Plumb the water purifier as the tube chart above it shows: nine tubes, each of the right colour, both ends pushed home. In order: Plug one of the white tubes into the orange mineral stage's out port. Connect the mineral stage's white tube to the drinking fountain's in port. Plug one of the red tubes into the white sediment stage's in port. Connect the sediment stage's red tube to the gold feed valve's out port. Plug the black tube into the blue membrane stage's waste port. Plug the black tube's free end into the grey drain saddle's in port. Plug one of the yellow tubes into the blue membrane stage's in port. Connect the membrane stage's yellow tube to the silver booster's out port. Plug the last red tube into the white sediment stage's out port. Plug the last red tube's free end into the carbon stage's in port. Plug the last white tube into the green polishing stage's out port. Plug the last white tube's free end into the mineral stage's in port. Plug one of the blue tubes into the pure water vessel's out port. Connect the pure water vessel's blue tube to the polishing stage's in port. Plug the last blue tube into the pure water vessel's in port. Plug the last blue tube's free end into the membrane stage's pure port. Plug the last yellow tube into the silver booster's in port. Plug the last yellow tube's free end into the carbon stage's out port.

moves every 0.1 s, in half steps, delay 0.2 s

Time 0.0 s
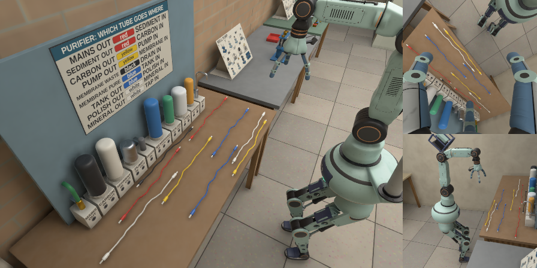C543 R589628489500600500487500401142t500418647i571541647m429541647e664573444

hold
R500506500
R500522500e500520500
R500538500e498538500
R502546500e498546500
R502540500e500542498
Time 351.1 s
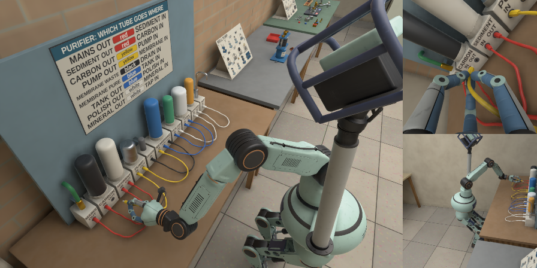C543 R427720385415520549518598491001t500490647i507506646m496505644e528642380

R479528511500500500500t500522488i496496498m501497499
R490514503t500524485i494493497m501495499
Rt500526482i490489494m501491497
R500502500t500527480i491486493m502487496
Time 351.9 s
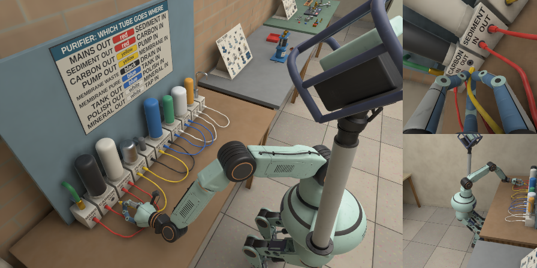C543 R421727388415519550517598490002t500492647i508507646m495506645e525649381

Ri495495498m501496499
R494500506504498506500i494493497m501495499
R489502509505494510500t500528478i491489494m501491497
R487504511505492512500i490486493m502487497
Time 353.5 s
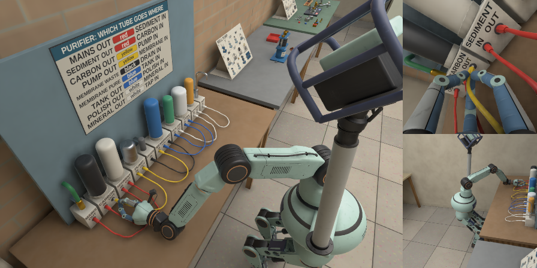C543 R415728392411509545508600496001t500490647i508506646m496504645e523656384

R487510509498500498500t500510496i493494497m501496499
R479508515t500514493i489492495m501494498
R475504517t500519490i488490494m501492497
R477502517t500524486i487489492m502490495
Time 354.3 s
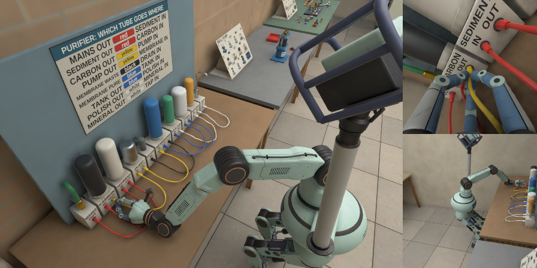C543 R411731394411512545510599494002t500491647i508507646m495506644e522659385

R492500508t500514492i491488495m503487499
R500500502t500519489i492487495m502484498
R506498500t500523487i492486494m503483497
R504498500t500525486i490485492m503482495
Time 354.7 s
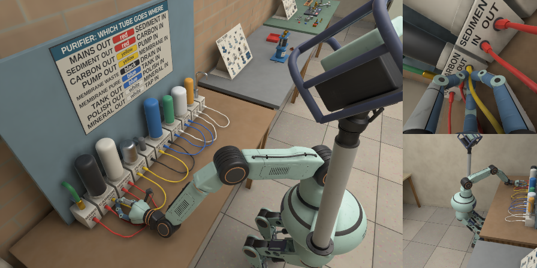C543 R412731393411512545511599494002t500489647i508505646m496505645e522659385

hold
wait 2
Rt500490498i508505500m492504500
Rt500489498
Rt500490498i508505500m492505500
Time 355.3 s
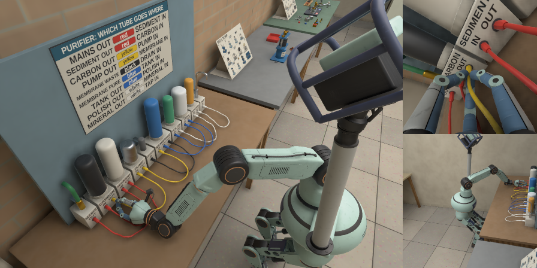C543 R412731393411512545510599494001t500488649i508504647m496503646e522658385

Rt500484500i508505500m491505500
R502502498500500498500t500481501i504503500m492505501
Rt500479501
Rt500479500
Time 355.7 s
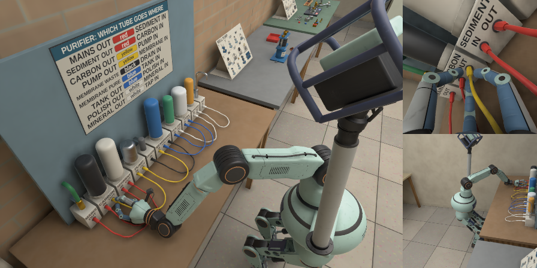C543 R412731394412512545510599494026t500472647i517509647m487507645e522658385

Rt500486499
Rt500493499
hold
hold
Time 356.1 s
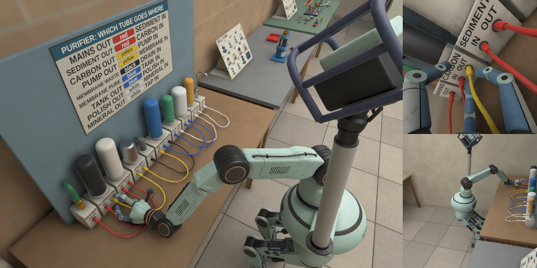C543 R412731393412512545511599494045t500448647i518510647m483509646e522657385

R504490496
R512474493
R527450483500500496500
R541430476498500492500
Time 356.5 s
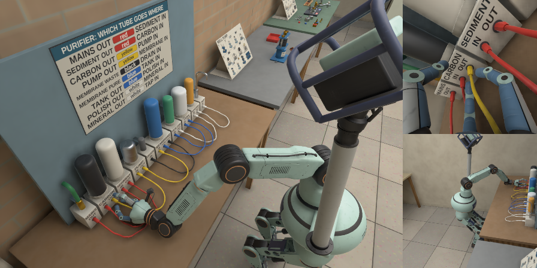C543 R414728393412513545511599494046t500448646i518510647m483510646e523655385

R556410465497502486500
R566400462497502482500
R568394460493502482500
R562394463491502483500
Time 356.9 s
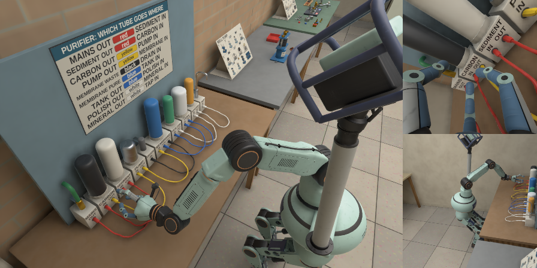C543 R423714387413520545519598493047t500448646i518510647m482510647e529639383

R554398469489502485500
R548406473487500487500
R535426480488500491500
R521452487492500494500
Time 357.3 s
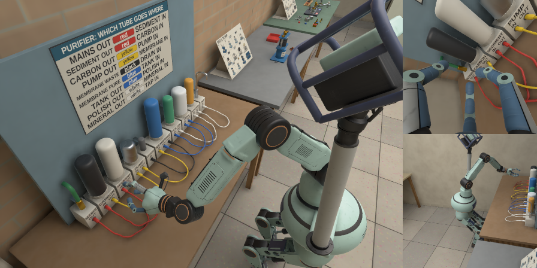C543 R436692379416533543529595486047t500448646i518510647m482511647e544616384

R508476494
hold
hold
hold
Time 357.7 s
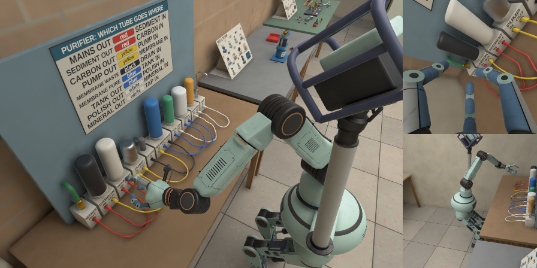C543 R440683377417538542533593482047t500448646i518510647m482511647e553607387

hold
hold
hold
hold
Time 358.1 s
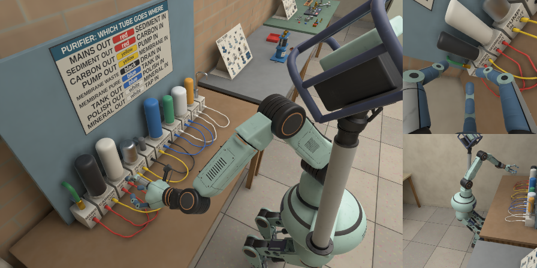C543 R440683377417538542533593482047t500448646i518510647m482511647e553607387

hold
hold
hold
hold
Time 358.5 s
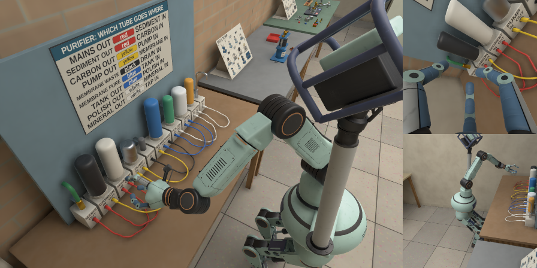C543 R440683377417538542533593482047t500448646i518510647m482511647e553607387

done
